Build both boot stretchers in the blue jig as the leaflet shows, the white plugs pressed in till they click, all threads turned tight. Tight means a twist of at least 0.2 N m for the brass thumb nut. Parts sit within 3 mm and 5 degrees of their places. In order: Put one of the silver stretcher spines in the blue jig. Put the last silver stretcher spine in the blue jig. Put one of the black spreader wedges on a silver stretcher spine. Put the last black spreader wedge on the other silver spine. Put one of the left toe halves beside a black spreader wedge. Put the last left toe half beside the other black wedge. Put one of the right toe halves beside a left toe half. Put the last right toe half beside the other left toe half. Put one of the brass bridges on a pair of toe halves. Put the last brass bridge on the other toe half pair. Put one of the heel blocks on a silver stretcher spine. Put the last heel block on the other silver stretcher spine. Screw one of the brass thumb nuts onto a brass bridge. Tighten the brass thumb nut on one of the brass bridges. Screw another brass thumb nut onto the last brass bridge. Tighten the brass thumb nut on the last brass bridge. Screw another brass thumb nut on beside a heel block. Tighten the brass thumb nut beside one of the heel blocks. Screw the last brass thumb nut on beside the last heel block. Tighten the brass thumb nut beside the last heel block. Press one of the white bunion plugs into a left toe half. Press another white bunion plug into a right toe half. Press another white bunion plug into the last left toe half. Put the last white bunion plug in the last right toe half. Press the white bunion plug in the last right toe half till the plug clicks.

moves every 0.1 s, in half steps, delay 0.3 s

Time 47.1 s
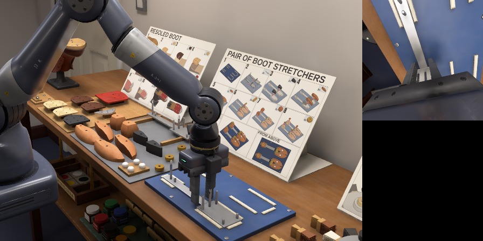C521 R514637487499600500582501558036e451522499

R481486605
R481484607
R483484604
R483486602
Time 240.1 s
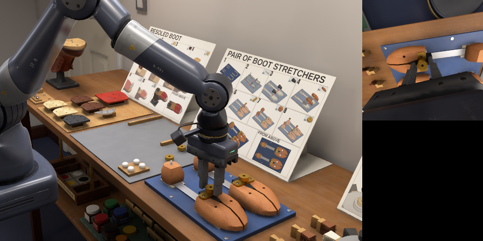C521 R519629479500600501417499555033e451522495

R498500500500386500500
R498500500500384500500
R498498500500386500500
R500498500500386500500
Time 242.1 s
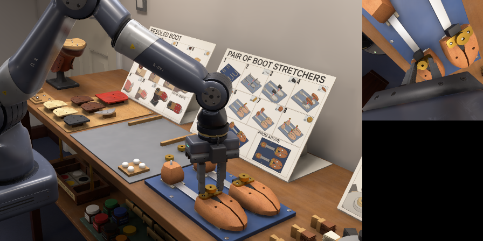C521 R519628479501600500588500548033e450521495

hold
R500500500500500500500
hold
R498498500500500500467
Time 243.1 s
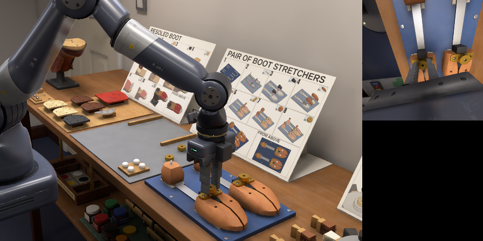C521 R519628479501600500570500572023e450521495

R498500500500608500500
R498500500500612500500
R498500500500612500500
R498500500500614500500
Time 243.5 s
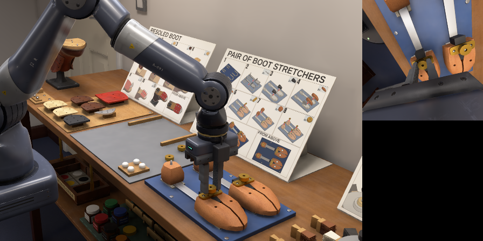C521 R519628479500600499597500524023e450521495

R498500500500614500500
R498500500500614500500
R498500500500614500500
R498502500500614500500
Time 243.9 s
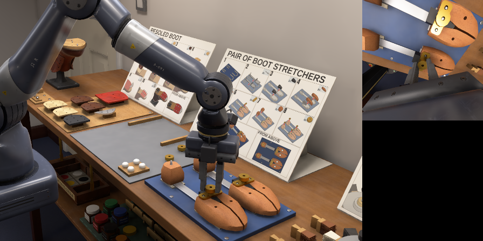C521 R519628479499600499583500444023e451522495

R500502500500614500500
R500502500500614500500
R500502502500614500500
R500502502500614500500
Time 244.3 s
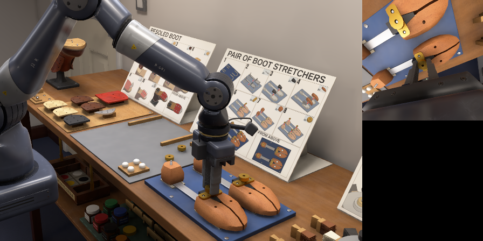C521 R519628479499600500523500403023e451522495

R500502502500612500500
R500502502500614500500
R500502502500614500500
R498502502500614500500
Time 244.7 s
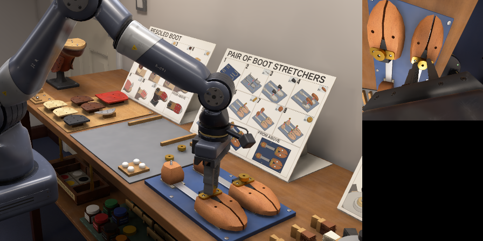C521 R519628479498600500442499418023e451522495

R498502502502612498500
R500502502502612498500
R500502502500614500500
R500502502500612500500
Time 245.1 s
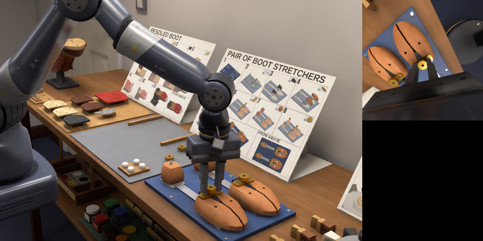C521 R519628479499600501401499489023e451522495

R500502502500612500500
R500502502500614500500
R500502502500614500500
R500502502500606500500
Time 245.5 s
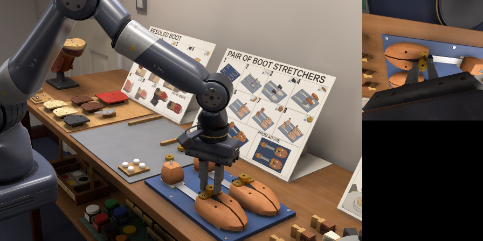C521 R519628479500600501426499567023e451522495

R500502502500564500500
R500502500500524500500
hold
hold
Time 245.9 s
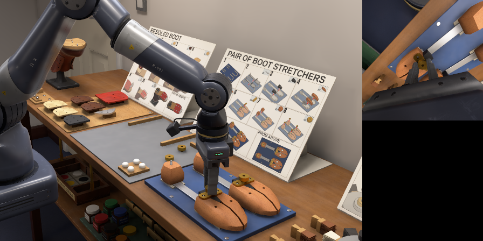C521 R519628479500600501494499600023e450522495

R500502500500498500510
hold
hold
R500500502500500500500
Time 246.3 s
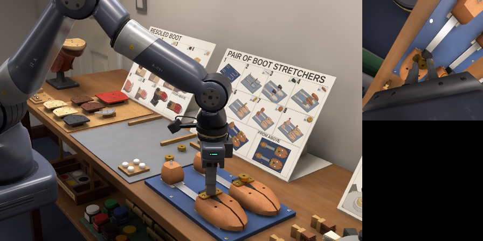C521 R519628479501600501499499600023e450522495

R500498502500492500500
R498498500500452500500
R498498500500410500500
R498498500500392500500
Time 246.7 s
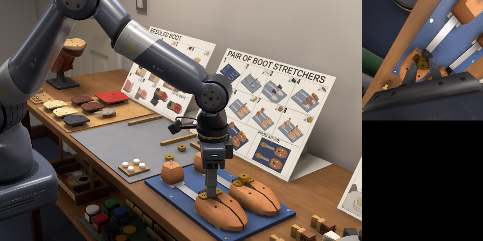C521 R519629479500600501499499600033e451522495

R500500500500388500500
R500500500500388500500
R500498500500388500500
R498498500502388500500
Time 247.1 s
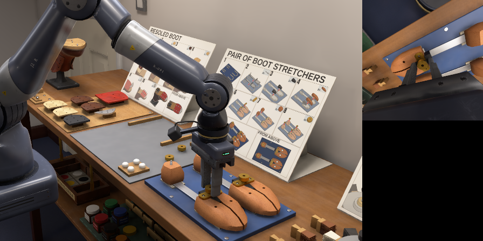C521 R519629479500600501438499579033e451522495

R498498500502386500500
R498498500500388500500
R500498500500386500500
R500500500500386500500
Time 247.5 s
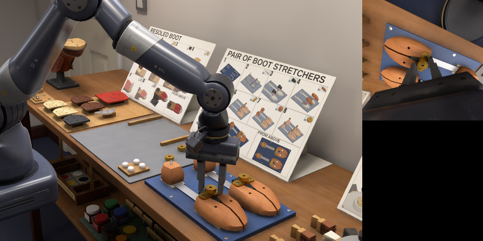C521 R519629479499600502400499506033e451522495

R498500500500386500500
R496500501500386500500
R498498500500388500500
R500498500500388500500
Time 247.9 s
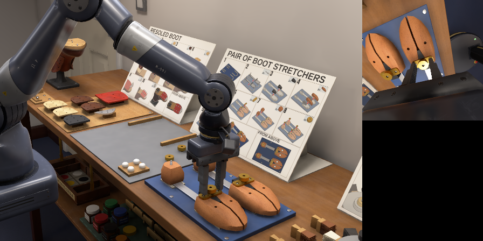C521 R519629479498600501429499429033e451523495

R500498500500388500500
R498498500500386500500
R498498500500386500500
R498498500500388500500
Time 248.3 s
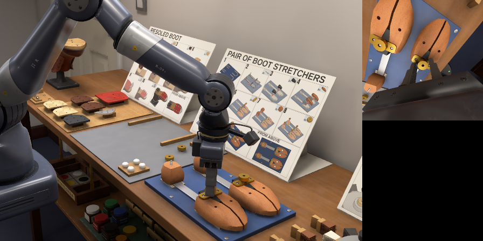C521 R519629479498600500506500400033e451522495

R500500500500388500500
R500500500500388500500
R498498500500386500500
R498498500500386500500
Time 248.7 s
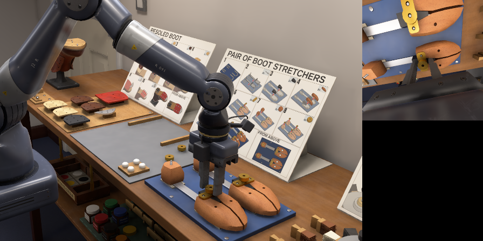C521 R519629479499600499579500438033e451522495

R498498500500386500500
R498498500500388500500
R498498500500396500500
R500500500500432500500
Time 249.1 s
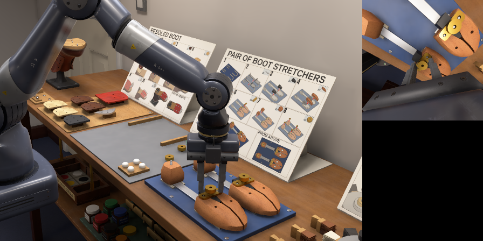C521 R519629479500600499596500529033e451522495

hold
hold
R498498500
R498498500500500500467
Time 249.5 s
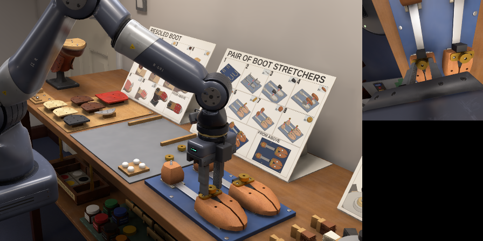C521 R519629479500600500570500571033e451522495

hold
hold
hold
R500500500500508500500
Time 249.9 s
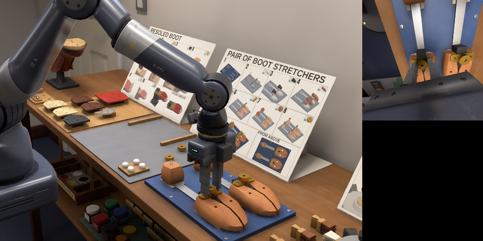C521 R519629479500600500570500572024e450522495

R500500500500548500500
R500500500500590500500
R500500500500608500500
R500500500500612500500
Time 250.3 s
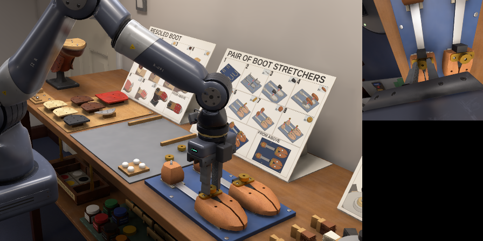C521 R519629479500600499585500552023e451522495

R500500500500614500500
R500500500500616500500
R500500500500614500500
R498500500502614500500
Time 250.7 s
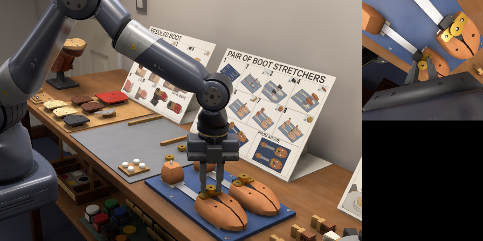C521 R519629479499600499598500483023e451522495

R498500498502614500500
R498500500500614500500
R498500500500614500500
R498500500500614500500
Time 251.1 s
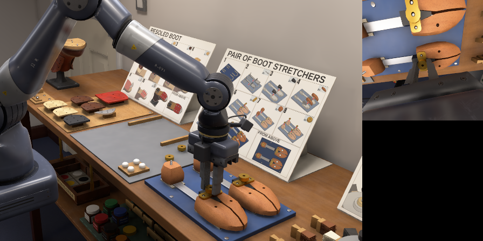C521 R519629479499600499543500410023e451522495

R498500500500612500500
R498500500500614500500
R498500500500612500500
R498500500500612500500
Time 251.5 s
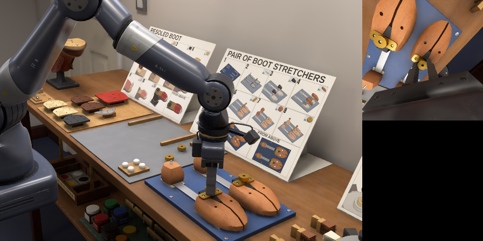C521 R519629479498600500471500404023e451522495

R498500500500616500500
R498500500500614500500
R498500500500614500500
R498500500500614500500
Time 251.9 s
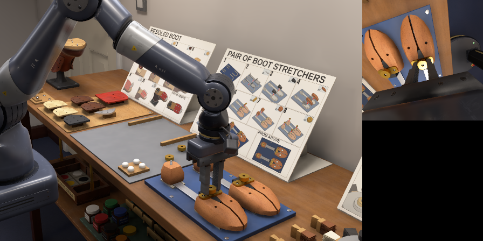C521 R519629479498600501409499458023e451522495

R498500502500612500500
R498500502500612500500
R498500502500612500500
R498500502500612500500
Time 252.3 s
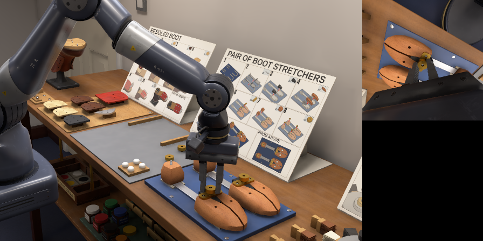C521 R519629479499600502409499541023e451522495

R498500502500612500500
R500500500500606500500
R500500500500566500500
R500500500500524500500
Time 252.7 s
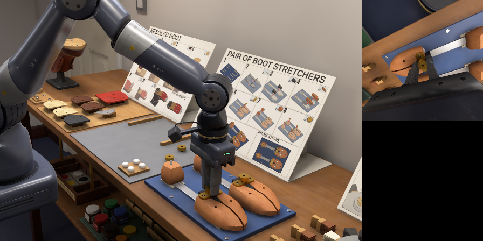C521 R519629479500600501470499595023e450522495

R500500500500504500500
hold
R500500500500500500510
hold
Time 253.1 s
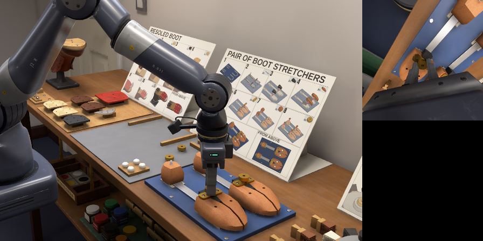C521 R519629479501600501499499600023e450522495

hold
R498498500
R498498500500492500500
R498498500500452500500
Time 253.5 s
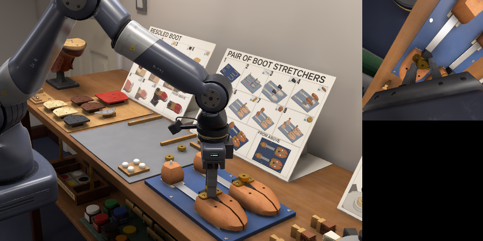C521 R519629479501600501499499600033e451522495

R498498500500412500500
R498498500500392500500
R498500500500386500500
R498500500500386500500
R498498500500386500500
